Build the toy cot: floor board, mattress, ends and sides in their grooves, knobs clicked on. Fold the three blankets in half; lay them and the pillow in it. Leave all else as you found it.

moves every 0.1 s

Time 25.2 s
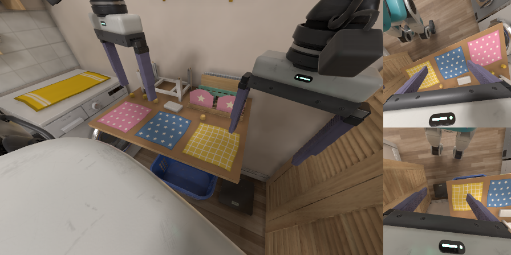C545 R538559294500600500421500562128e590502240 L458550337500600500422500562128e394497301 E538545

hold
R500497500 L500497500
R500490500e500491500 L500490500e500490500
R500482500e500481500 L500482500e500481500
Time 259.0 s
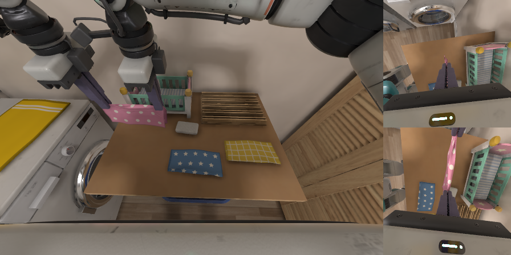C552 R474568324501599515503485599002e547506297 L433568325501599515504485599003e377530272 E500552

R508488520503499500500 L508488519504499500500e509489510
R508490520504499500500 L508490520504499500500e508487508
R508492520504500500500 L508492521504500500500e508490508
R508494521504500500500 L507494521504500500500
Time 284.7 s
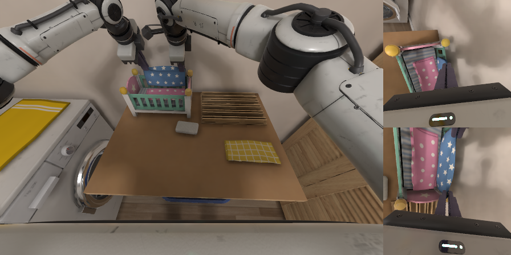C552 R488573390502585553503447585007e537520299 L447573391501585553503447585003e404531295 E500552

hold
hold
R500502500499500500500 L500502500
R500504499 L500504499499500500500
R500506498499500500500 L499506498
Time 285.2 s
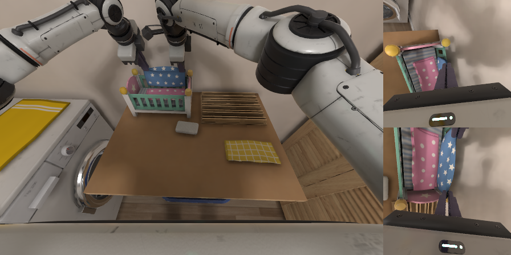C552 R488574390502585552502448585007e536521299 L447574391501585553503447585003e404531295 E500552

R501507498499500500500 L500508497498500500500
R500509496498500500500 L500510497498500500500
R500511496497500500500 L500511496498500500500
R500512495497500500500 L499511495497499500500
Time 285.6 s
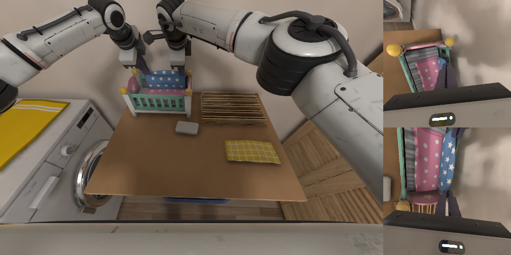C552 R488578389502587549502451587007e537523299 L447578390502586550503450586003e404533295 E500552

R500512494497500500500 L500512495496500500500
R501512495497500500500 L500512494496500500500
R500511495496500500500 L500511494497500500500
R499510493496500500500 L499510494497500500500
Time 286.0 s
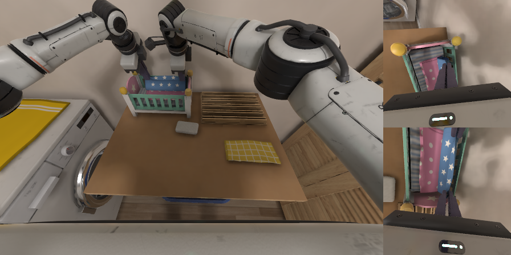C552 R488583386501589545502455589007e536525299 L447583387502589545503455589003e404534295 E500552

R499510492496500500500 L499510493496500500500
R500511492496500500500 L500511492495500500500
R500511492495500500500 L500511491495500500500
R500510491495500500500 L499510491495500501500
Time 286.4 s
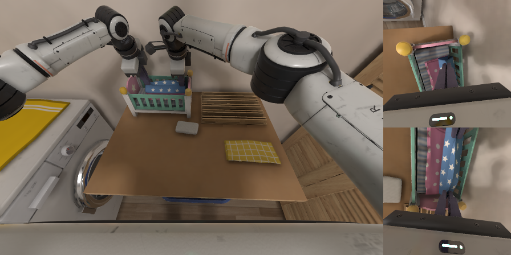C552 R488588383501592539502461592007e536527299 L447588384502592539503461592003e405536295 E500552

R500509490495500500500 L499509491495500501500
R501508490495500500500 L500508490495500500500
R500507489495500500500 L500507489495500500500
R499506489495500500500 L499506489494500500500
